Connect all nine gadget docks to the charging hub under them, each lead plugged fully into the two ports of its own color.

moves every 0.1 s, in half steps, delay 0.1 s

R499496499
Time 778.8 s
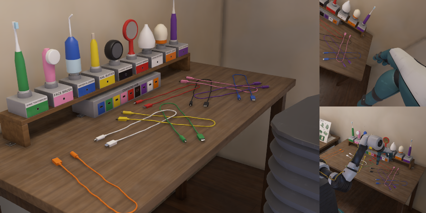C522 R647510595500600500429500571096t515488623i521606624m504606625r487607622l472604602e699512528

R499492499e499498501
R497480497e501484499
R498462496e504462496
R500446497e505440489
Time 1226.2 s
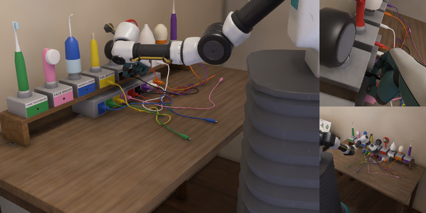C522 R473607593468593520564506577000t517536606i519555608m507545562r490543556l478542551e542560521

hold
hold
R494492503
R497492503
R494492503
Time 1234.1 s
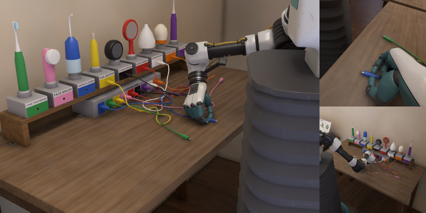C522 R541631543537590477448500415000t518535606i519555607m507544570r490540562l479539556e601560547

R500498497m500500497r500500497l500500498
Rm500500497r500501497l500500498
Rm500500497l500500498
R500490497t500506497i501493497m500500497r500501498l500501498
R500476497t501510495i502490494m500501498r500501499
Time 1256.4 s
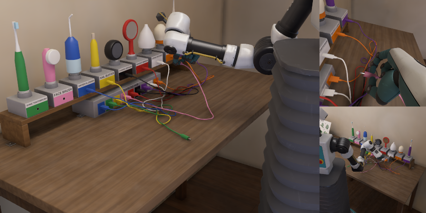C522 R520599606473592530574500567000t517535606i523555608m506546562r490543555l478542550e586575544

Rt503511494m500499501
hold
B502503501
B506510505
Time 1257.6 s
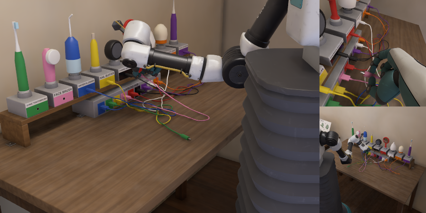C522 R481599564470592526566500576000t518535607i523555608m506545563r490543555l478542550e557575514

B532552528
B530549526
B526542523
B522534519
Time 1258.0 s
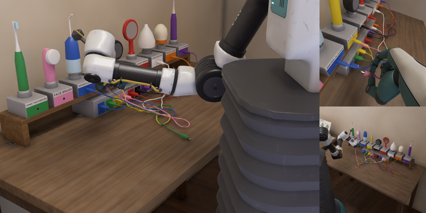C522 R455599530468592523558500581000t518535607i523555608m506545563r490543555l478542550e533575484

R504498502 B516525514
B510516509
B504507504
hold
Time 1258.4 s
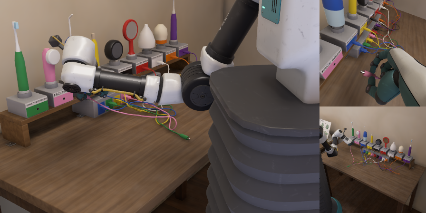C522 R447599518467592523556500583000t518535607i523555608m506545563r490543555l478542550e527575476

hold
hold
hold
hold
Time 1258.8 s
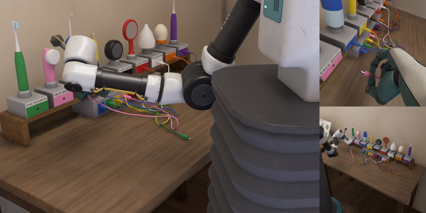C522 R448599520467592522556500583000t518535607i523555608m506545563r490543555l478542550e526575476

hold
hold
hold
hold
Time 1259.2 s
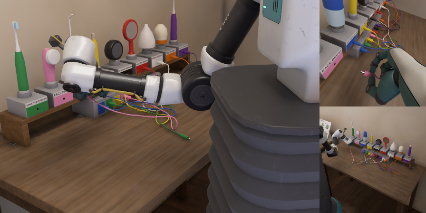C522 R447599519467592522556500583000t518535607i523555608m506545563r490543555l478542550e526575475

hold
hold
R491506505
R483516515500498500500
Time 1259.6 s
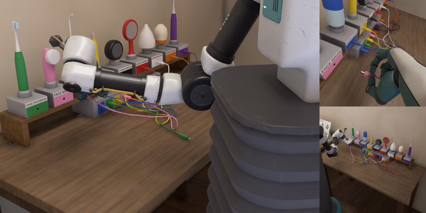C522 R447600519467592522556500583000t518535607i523555608m506545563r490543555l478542550e526575475

R476526519
R474530520
R473524518
R479512515t504513493i498488493l501500501
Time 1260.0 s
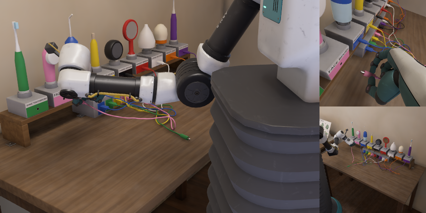C522 R442606523467592522555500583000t518535607i523555608m506545563r490543555l478542550e523573476

R488500507t504511494i498490494
hold
hold
hold
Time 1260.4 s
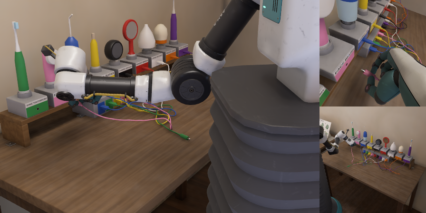C522 R440607525467592522555500583000t520535606i520555609m506545563r490543555l478542551e520571477

R502496499
hold
hold
hold
hold
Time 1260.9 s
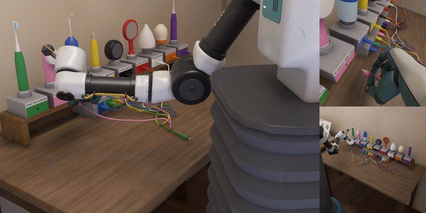C522 R440607525467592522555500583000t520535606i520555609m506545563r490543555l478542551e520571477

hold
R491498505500498496500
R481498511498496492500
R477498516497496490500
R477500516495496491500
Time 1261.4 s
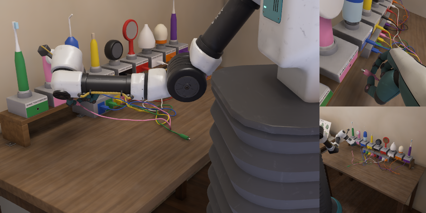C522 R437607527469593520554499584000t521535606i520555609m506545563r490543555l478542551e517570477

R480500514496496493500
R484498512497496495500
R489496509
R494494506
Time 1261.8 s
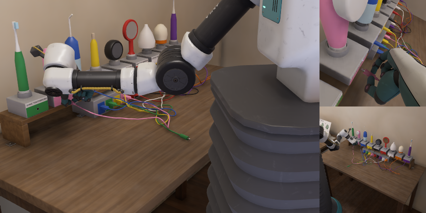C522 R433608530474595517551499586000t521535606i520555609m506545563r490543555l478542551e511565478

R497496502
R497496502
R497494502t501511494
R498494501t501513493i501489493
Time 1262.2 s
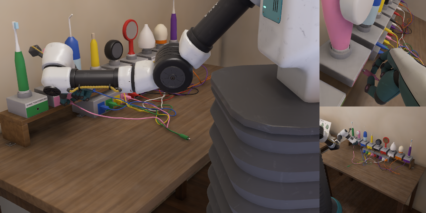C522 R432608530474595517552499586000t520535606i520555608m506545563r490543555l478542551e510564478

Rt501515491i501487491
Rt502517490i502485490
Rt503519489i504484489
R499494498t503521486i504481486
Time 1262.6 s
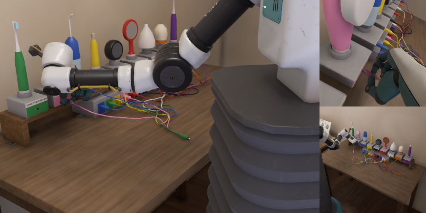C522 R432608531474595517552499586000t519536606i519555608m506545563r490543555l478542551e509564478

R497490499i504481486
R496488500
R492490502
R490490503
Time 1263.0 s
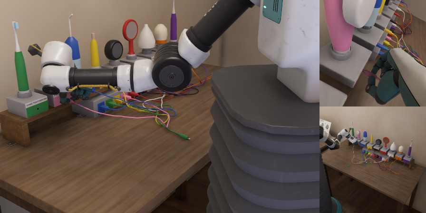C522 R432607531474595517552499586000t519536606i519555608m506545563r490543555l478542551e509564478

hold
hold
hold
R490490503t504526480i506476480
R488488503t505527479i507475479
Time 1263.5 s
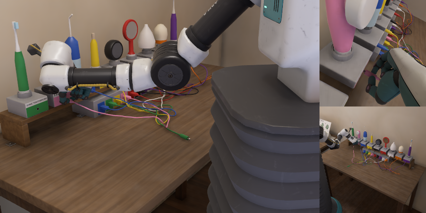C522 R431607531474595517552499586000t518536606i519556608m506545563r490543555l478542551e508563478

R484488505i507475478
R484488505i507474478
R486490504
hold
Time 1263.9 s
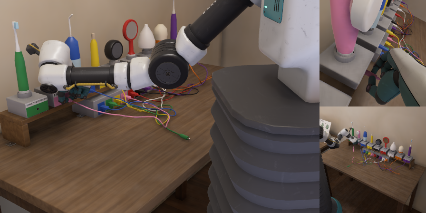C522 R430607532474595517552499586000t518537606i518556609m506545563r490543555l478542551e507561478

hold
R491490501
R493492500
R491492501
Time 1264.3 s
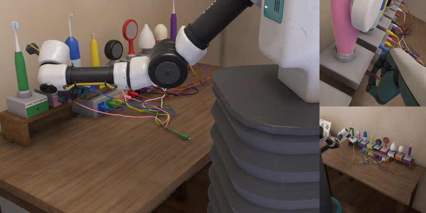C522 R430607532474595517552499585000t518537606i518556609m506545563r490543555l478542551e506561478

R488490503
hold
hold
R491492501t503521485i505479484
